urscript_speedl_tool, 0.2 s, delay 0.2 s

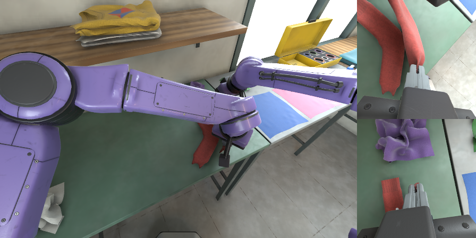R 171 435 500, -20 89 41, 91 0 42, 4. L 163 434 288, 19 94 29, 84 0 -54, 4. Base. Head 0 48. Camera 519, 0 74 67, 100 0 0

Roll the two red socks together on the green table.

speedl(in_tool([0.001, -0.077, 0.063, -0.02, -0.12, -0.01]), a=5) # right
rq_move(242) # right
speedl(in_tool([-0.066, -0.062, 0.030, 0.00, 0.00, 0.00]), a=5) # left
rq_move(246) # left
set_base([0.000, 0.000, 0.00])
set_head([0.00, 0.00])
